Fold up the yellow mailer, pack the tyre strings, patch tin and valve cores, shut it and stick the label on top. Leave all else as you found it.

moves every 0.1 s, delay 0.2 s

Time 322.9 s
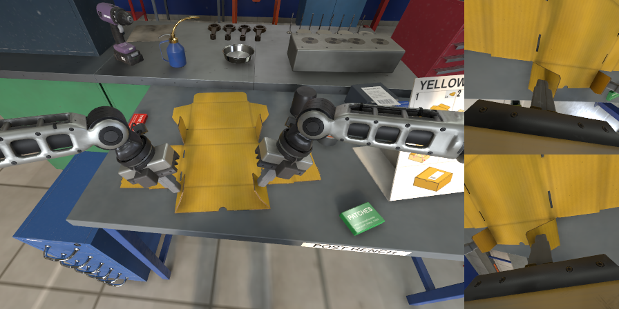C549 R517615324463593498593537504000e600549291 L468615319537593502593463504000e389546280 E500549

R494515500 L506516500
R497511500 L503511500
R498506500 L501506500
R498504500 L501504500
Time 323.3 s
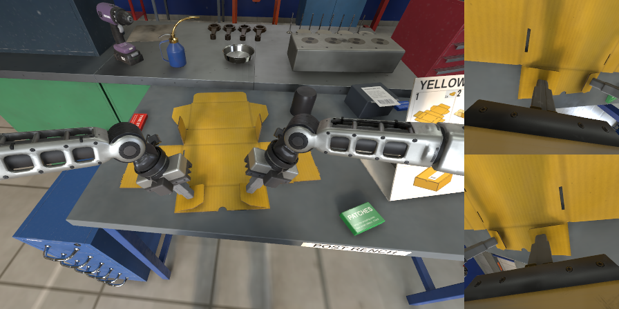C549 R511623323459591498591541504000e596553293 L474623320541591502591459504000e393551282 E500549

R498492499499500498500 L502492500499500502500
R498477499500500496500 L502477500499500504500
R498461500500500494500 L503461500500500506500
R500454500500500493500 L500454500500500507500
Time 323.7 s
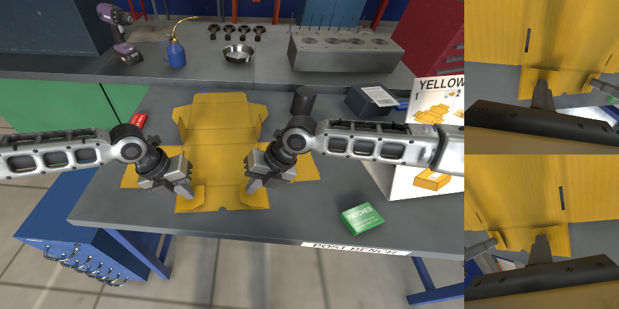C549 R511622323461592498592539504000e595553293 L474622319539592502592461505000e394550283 E500549

R508455501500500490500e497468509 L492455500500500510500
R517460501501500487500 L483460499499500513500
R522470501501500487500 L478469499499500513500e499475503
R522480500500500489500 L478480499499500511500
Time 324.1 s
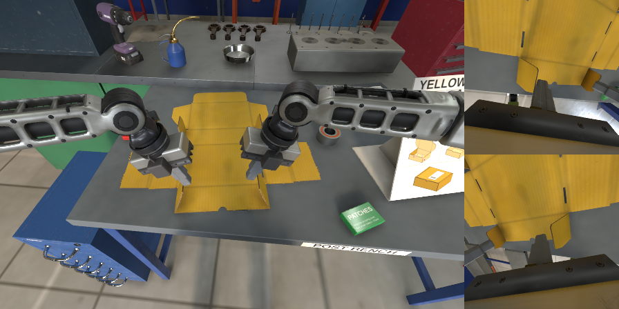C549 R512604323471596499596529504000e594543297 L474605319529596502596471505000e394542286 E500549

R515491500 L486491500
R505497500500500498500 L495498500500500502500
L499500500
hold
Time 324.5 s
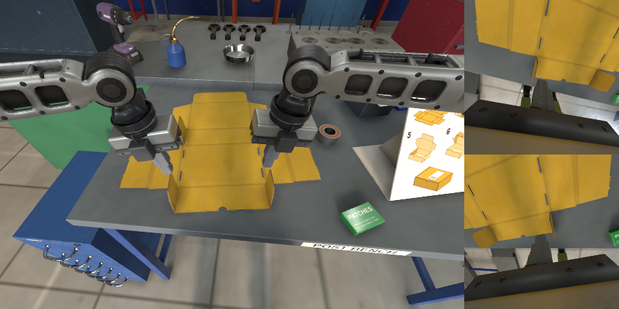C549 R520595324486599500599514504000e595535297 L466595319514599501599486505000e393534286 E500549

R500501500501500500540 L500501501500501500540
R499505499505500499540 L502502504500506500540
R499509498511500498540 L503504507500512501540
R498511497516501498540 L504504509501516501540
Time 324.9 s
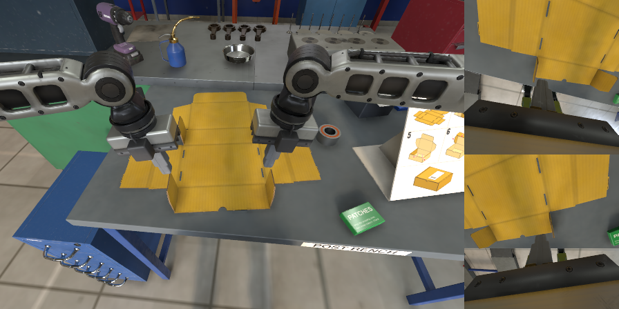C549 R520595324486599500599514505005e595534297 L465595319514599501599486504003e393534286 E500549

R497511496518501498540 L505505511501518501540
R496512495518501498535 L505505512502518502519
R496512495518501498500 L505505512502519502500
R497511495519501498500 L505505512501519501500
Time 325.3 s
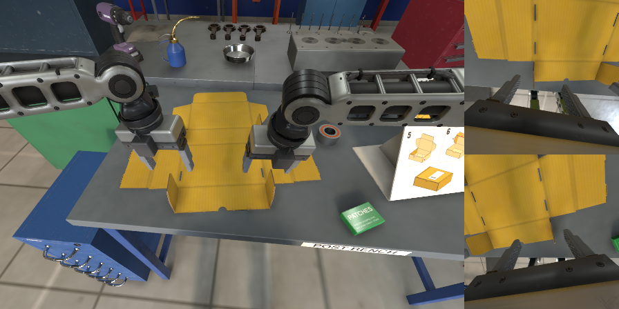C549 R519599322489597521599510506085e595536297 L467597323513599499598487483083e397535289 E500549

R497511495519501498500 L505505512501519501500
R497510496519501498500 L505505511502519501500
R497510496519500498500e485517504 L505506511502519502500
R496510495519500498500e482517505 L505506512501518502500
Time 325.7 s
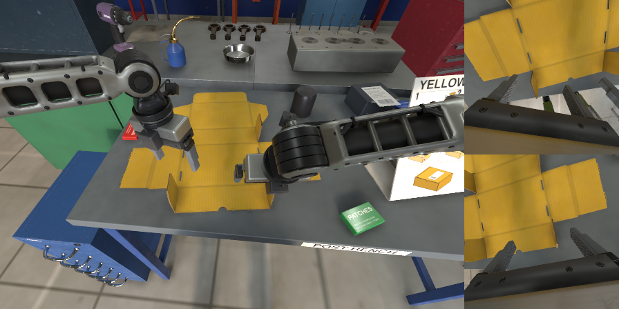C549 R518604320492588547600505507109e593541298 L469599328510599498589490456091e402536293 E500549

R496510496519501498500e480520505 L505505512501518501500
R496512501518501498500e480522503 L505505512501519501500
R497516507516501498500e482519502 L505505512502519501500
R498519516510500499500 L505505512502519502500
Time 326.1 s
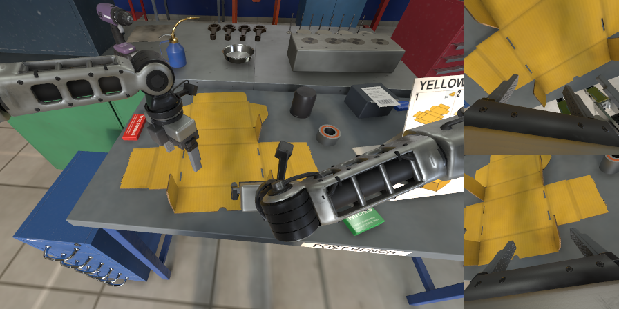C549 R516609318495572569600501506109e585549299 L471601333507600497574493433091e407537296 E500549

R498520523504500500500 L505505512502519502500
R499519526501500500500 L505505513501518501500
R499517523 L505505513501518501500e513500506
R500510514 L504505512502519501500e514498507
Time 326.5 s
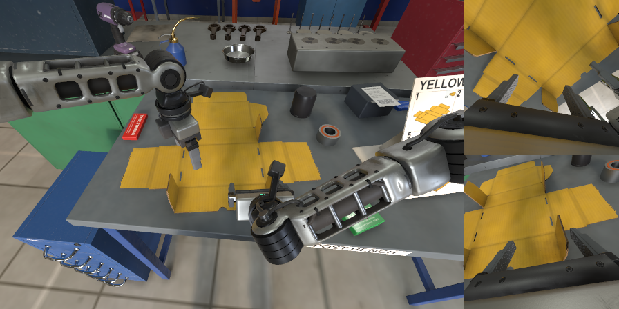C549 R515616324497560580600498506109e580555300 L473603338504600498552496415091e412538299 E500549

R500504505 L504505512502519502500
L505507512502519501500
L505512512501518501500
L503524509501513501500
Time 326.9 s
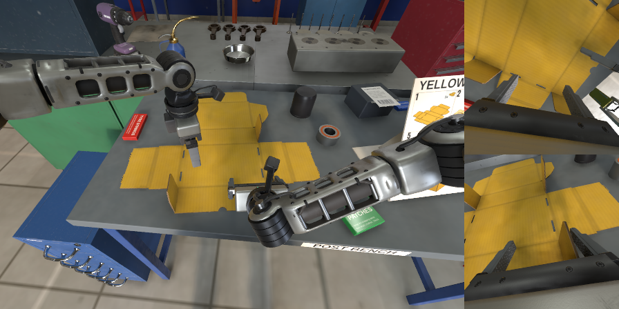C549 R515621331497560580600498506109e580556299 L475606344502600499527498404091e417538301 E500549

R500499500 L502535505501508501500
L501537502501504501500
L501532501
L500524500500500500500
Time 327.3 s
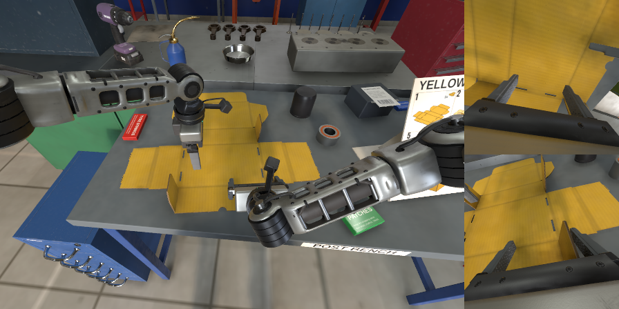C549 R515621330497560580600498506109e580556299 L477616347500600500507500400091e423543303 E500549

L500516500
L500511500
L499515500
L499516500500500500500
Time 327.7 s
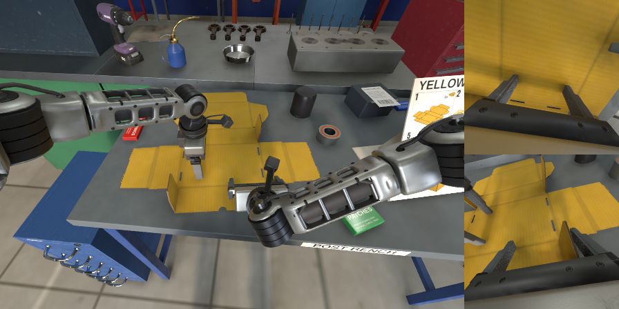C549 R515621331497560580600498506109e580556300 L477625348500600500505500400090e425549303 E500549

hold
hold
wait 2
R500502503
R500502504
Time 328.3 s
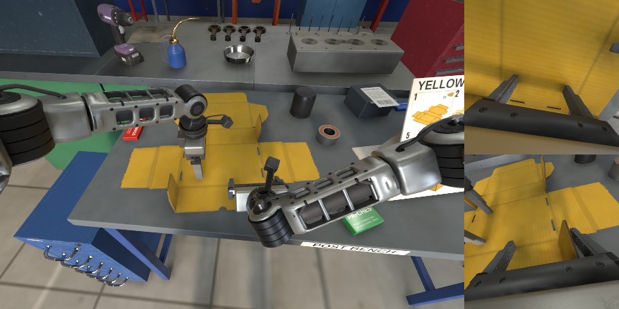C549 R515621331497560580600498506109e580556300 L477625349500600500505500400090e426549303 E500549

hold
hold
R499498505
R499496509
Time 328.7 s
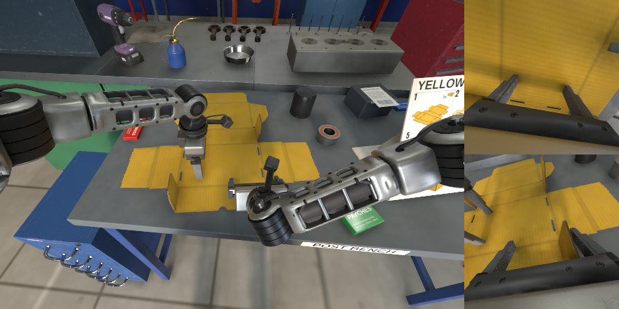C549 R515621331497560580600498506109e580556300 L477625349500600500505500400090e426549303 E500549

R500493514
R500491518e501488504
R499490521499500500500
R499491523497500500500
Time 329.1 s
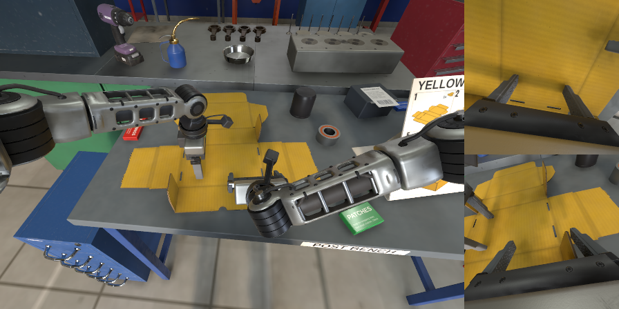C549 R515619335497560580600498506109e580554301 L477625349500600500505500400090e426549303 E500549

R499494524494500500500
R499499525492500499500
R499503527490500499500e498487504
R499507526488500500500e496489504
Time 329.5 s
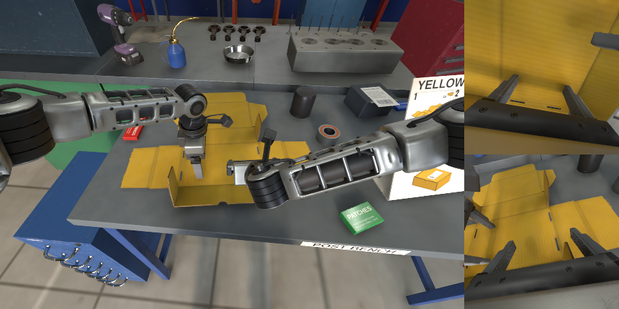C549 R514614343497565576600498505109e581549302 L477625349500600500506500400091e426549303 E500549

R499511525488500500500e494493504 Le501503499
R499515523488500500500e492498503
R499517521489500500500e490500503
R499519519490500501500e489502503
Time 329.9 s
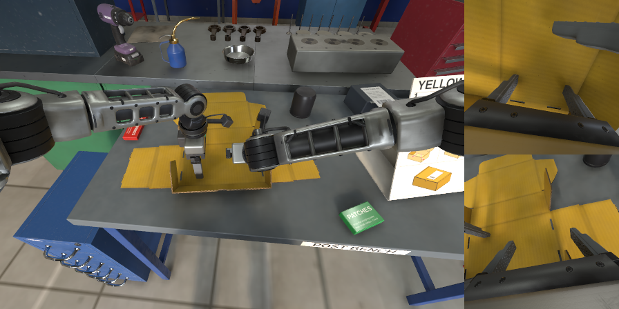C549 R514616353499576565600497505109e579544304 L477625349500600500506500400091e426549303 E500549

R499518517493499501500
R500517513
R500516508499500500500
R500517503 L499514499
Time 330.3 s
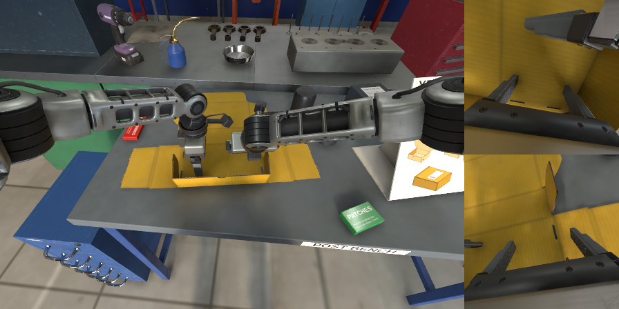C549 R513621360499583555600498505109e574544305 L477625349500600500506500400091e426548303 E500549

R499520499 L499503500
R499522497 L498491505501501500500
R501521496 L495486523504500500500
R501521495 L492487542508500500500
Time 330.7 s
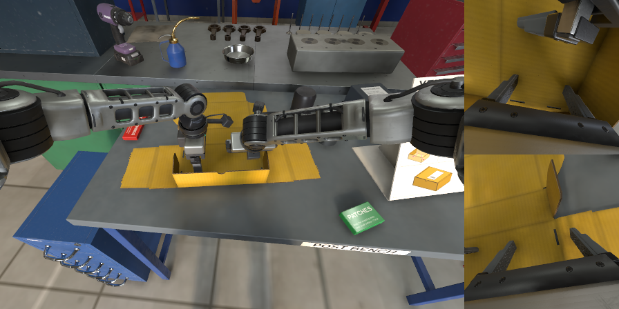C549 R513623362499584554600497506108e572546305 L477625348500600500506500400091e426548303 E500549

L490495551509500501500
L489498552509500501500
L482501543507500500500
L475503531505500500500
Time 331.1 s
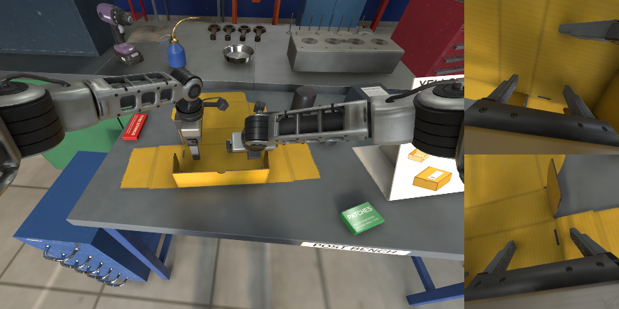C549 R513624362498584554600498507108e573546305 L473620365499599511506511401091e430547304 E500549

L471505518503500500500e494500498
L473505508e487498498
L482504503
hold
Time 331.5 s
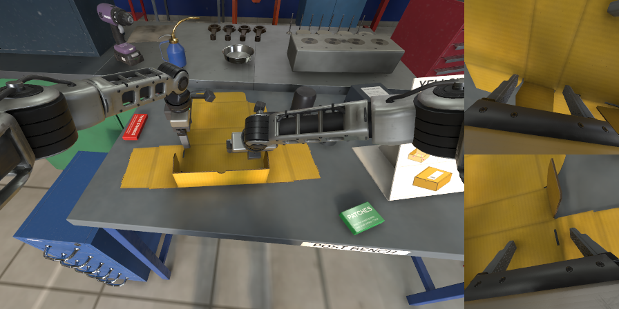C549 R513624362497584554600499507108e573546305 L463621376499599517505517402091e433548305 E500549

hold
hold
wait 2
L500502502500500500500
hold
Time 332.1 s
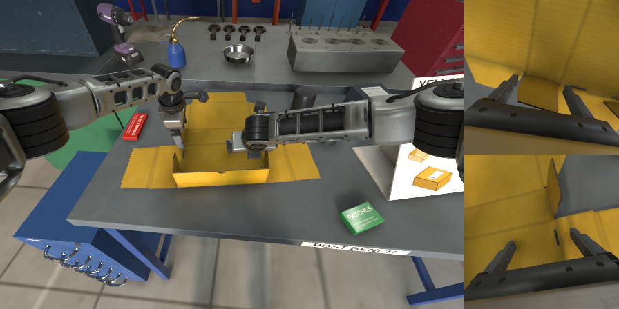C549 R513624362497584554600499507108e573546305 L460621376499598518505518402091e431548304 E500549

L500503502
hold
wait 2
L500501498
L500501495500499500500
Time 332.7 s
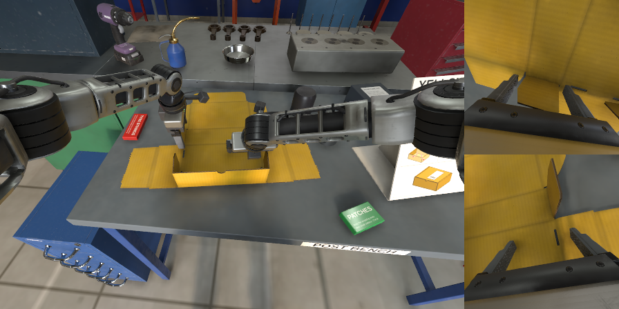C549 R513624362497584554600499507108e573546305 L460622377499598518505518402091e431548304 E500549

L499498493
L499495492
L500491490
L501488488499500500500
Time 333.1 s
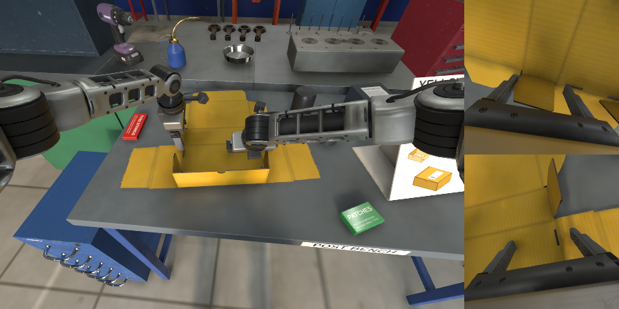C549 R513624362497584554600499507108e573546305 L460621374499598518506518402091e428547304 E500549

R501520495501502499500 L502486485497500500500
L502487482495500500500
R503520497 L502489479493500499500
L502490478491500499500
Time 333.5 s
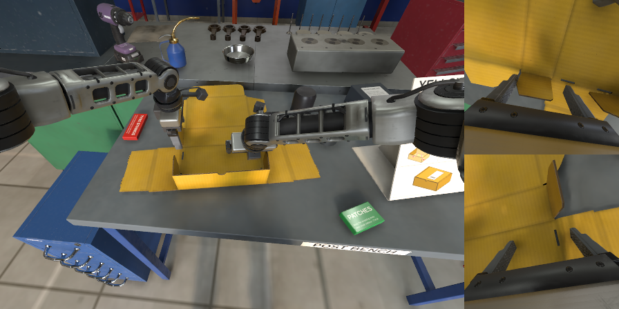C549 R512624362496584553600499509109e573546305 L460614369499598517506517402092e421543303 E500549

L502492476488501499500
L503494475486501499500
L503498475486500499500e500496500
L502502476488500500500
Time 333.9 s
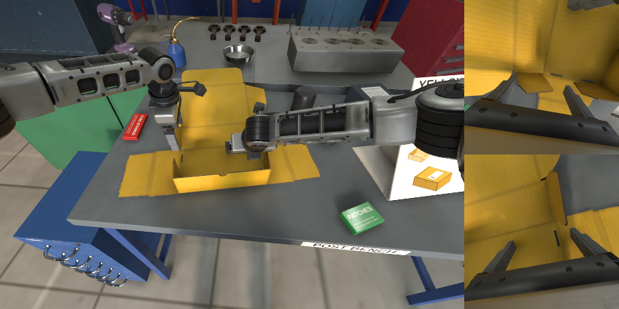C549 R512624361495584554600500509109e574546305 L461608361500600507506507400092e417540302 E500549

L501506477491500500500
L501511478
L500515480497500500500
L500517483500500500500
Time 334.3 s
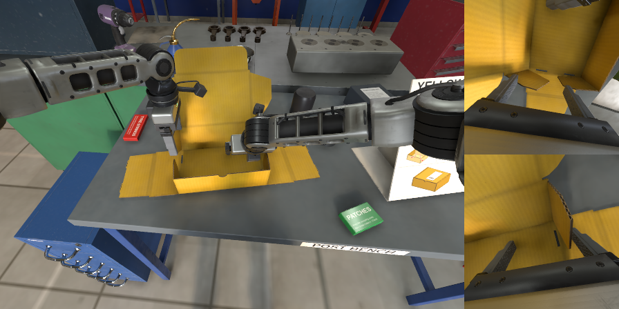C549 R512625362495584554600500509109e573547305 L462606353500600498506498400092e415539302 E500549

L499519488
L499520494496500500500
hold
hold
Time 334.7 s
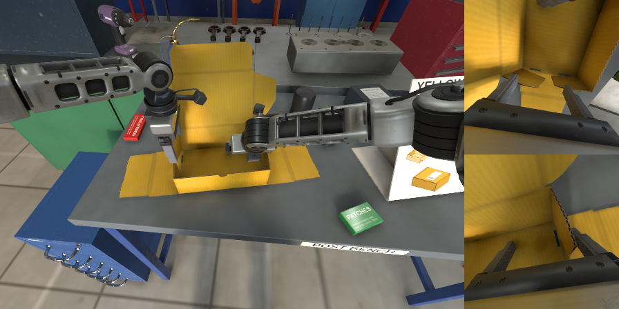C549 R512625362495584554600500509109e573547305 L462607349500600503506503400091e410539299 E500549

L498515495489497499500
L498512494486495499500
L499512492487496499500
L500513490489498499500
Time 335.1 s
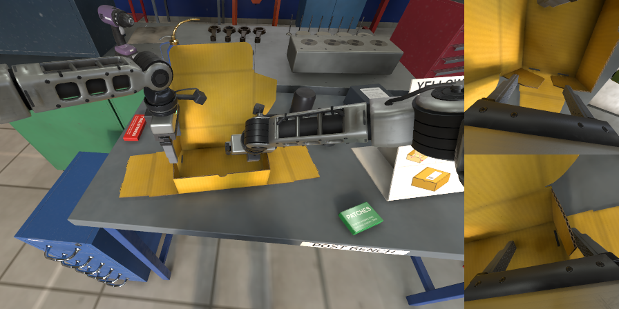C549 R512625362495584554600500509109e573547305 L462607348500600500509500400091e410539299 E500549

L500514488493499500500
L499514489497500500500
L499516492501500500500
L499516496503500501500
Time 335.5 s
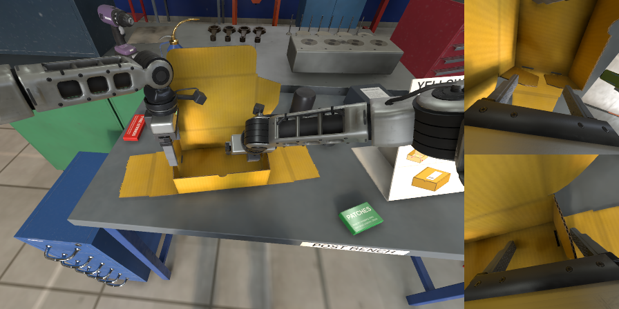C549 R512625362495584554600500509109e573547305 L463607345501600494512494401090e411540300 E500549

L498514499501500501500
hold
hold
R505506496 L498515499499500500493
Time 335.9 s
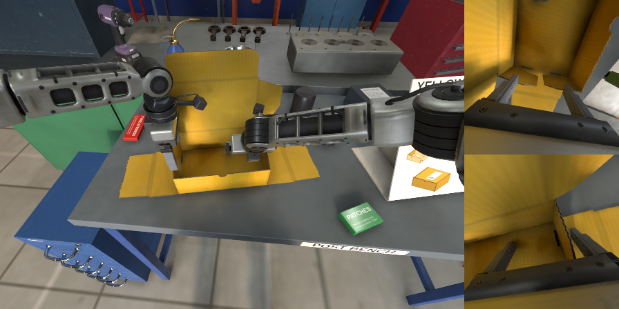C549 R512625362495584554600500509109e573547305 L463608343500600500512500401091e408540298 E500549

R505492492 L498516499
R503476484 L498515499
R501463479e515476500
R505462477498501499500 Le503502502
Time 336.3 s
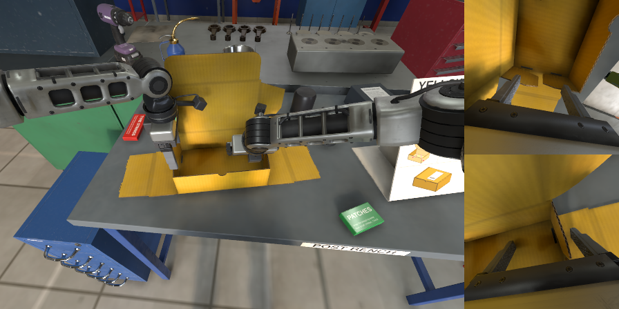C549 R513622358498584554600499506109e574546304 L463608343500600500512500401082e408540297 E500549

R511466480495500500500
R523477490490499500500
R533490500486498501500
R531496505486498501500
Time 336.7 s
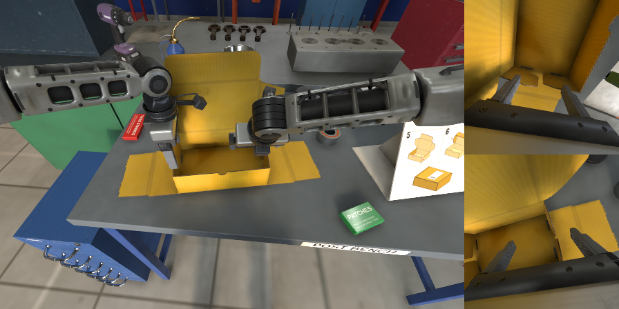C549 R517605349498586551600499506109e582535304 L463608343500600500512500401082e408538298 E500549

R524499505489499501500
R513500503493499501500
hold
hold
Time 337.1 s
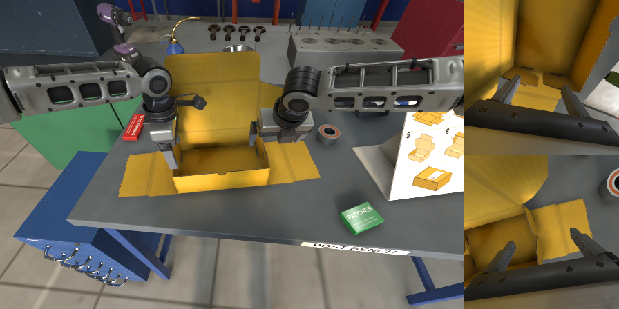C549 R529603350495594535600502509109e592532299 L463608343500600500512500401082e408538298 E500549

hold
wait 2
R500503501
hold
hold
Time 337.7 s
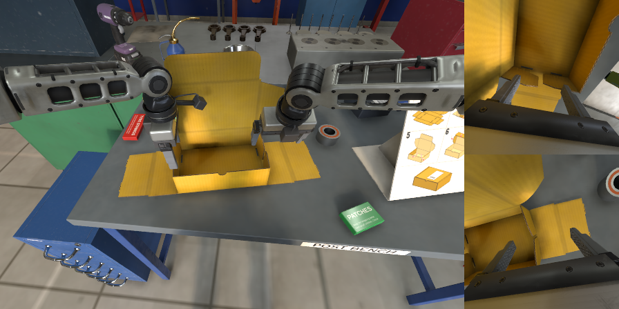C549 R529603350495594534600502509109e593532299 L463608343500600500512500401082e408538298 E500549

hold
R511500503495500500460
R523499505490499500460
R532498506487498501460e511496494
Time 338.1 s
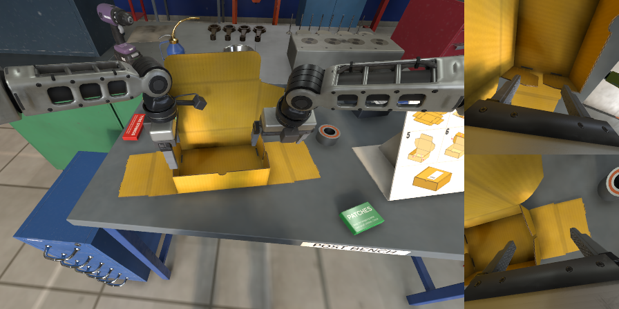C549 R529604350495594533600502509109e593532299 L463608343500600500512500401082e408538298 E500549

R535498506485498501473e510497495
R538503506484498501500e506501497
R537512506485498502500
R531525506489498501500
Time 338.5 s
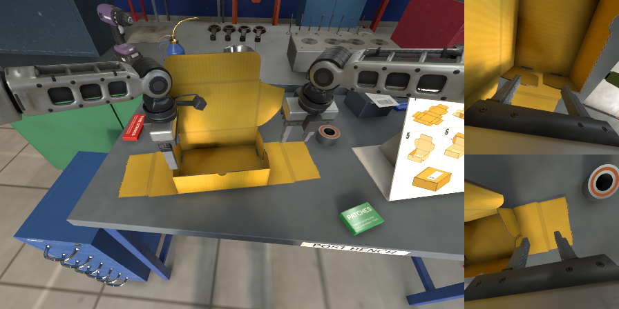C549 R544603352494599514599505511050e597531296 L463608343500600500512500401082e408538298 E500549

R523535505494499500500
R514537503497499500500
R509530502
R504518502
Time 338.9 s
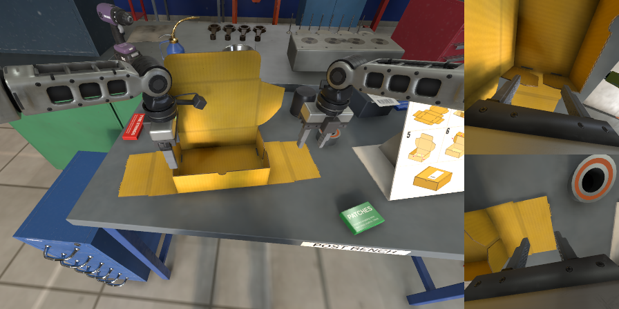C549 R556613354492600499599508512050e597536296 L463608343500600500512500401082e408538298 E500549

hold
hold
hold
hold
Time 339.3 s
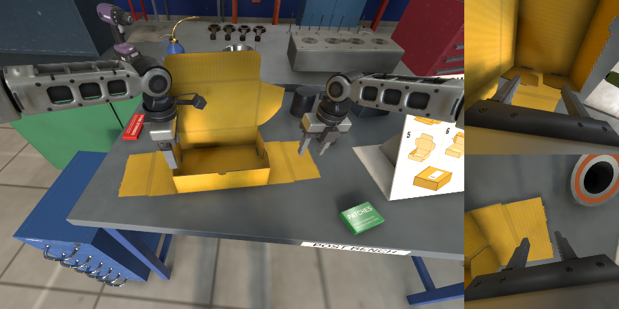C549 R557619354492600499599508512050e596541296 L463608343500600500512500401082e408538298 E500549

hold
R499500501
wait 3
R500510501
R499518501500501500500
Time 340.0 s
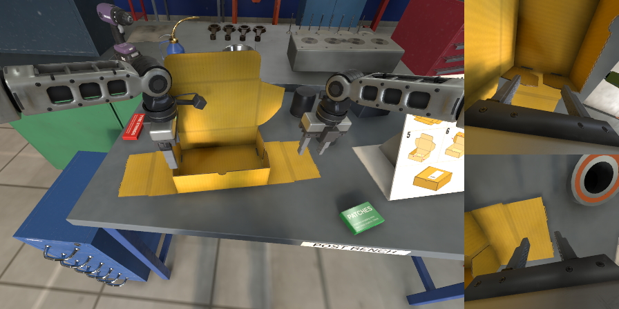C549 R557619354492600499599508512050e596540296 L463608343500600500512500401082e408538298 E500549

R498518500
R497512500
R494506501
R491503500e494498505
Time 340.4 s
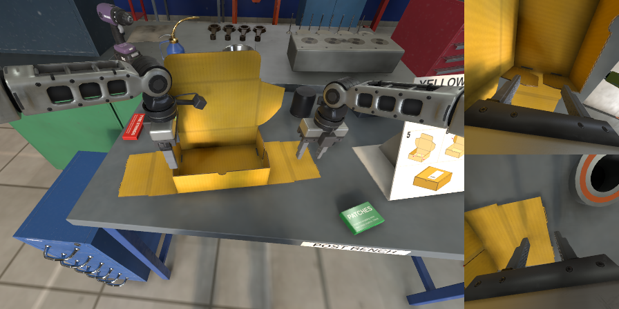C549 R557624354492600499599508511050e595543296 L463608343500600500512500401082e408538298 E500549

R491503500
R494502500
R496499501
R498496501
